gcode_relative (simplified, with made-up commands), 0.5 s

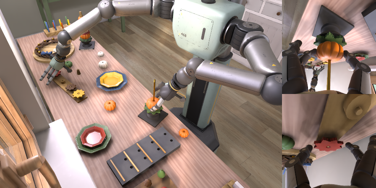R 696 -605 42, 26 -48 -84, 87 49 -1, 92, tips 0 -56 144, 23 102 130, 0 54 146, -23 102 130. L 446 55 101, 28 -46 -84, 85 53 0, 68, tips 0 47 145, 23 -78 145, 0 -40 147, -23 -78 145. Base. Camera 977 561 839, -48 -55 -68, -75 66 -1

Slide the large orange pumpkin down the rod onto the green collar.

T1 G91 G1 X0.0 Y0.0 Z0.0 A0.0 B0.0 C0.0 S64.7
T1 M100 (thumb) 0.0 12.2 -0.6
T1 M100 (middle) 0.0 -16.1 0.0
T2 G91 G1 X0.7 Y-0.3 Z1.3 A0.0 B0.0 C0.0 S71.7
T2 M100 (thumb) 0.0 11.9 1.1
T2 M100 (middle) 0.0 -15.7 2.3
